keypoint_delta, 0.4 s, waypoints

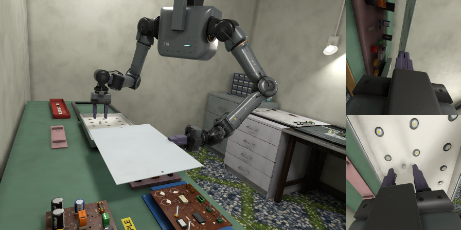R -349 337 1164, -1 100 0, 88 1 47, 44. L 28 312 839, -88 0 -47, 0 -100 0, 1. Base. Camera 414, 3 24 97, 99 -11 0

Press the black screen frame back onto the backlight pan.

R411479578501501500501500500 L430502629500499501500490501 B500500500
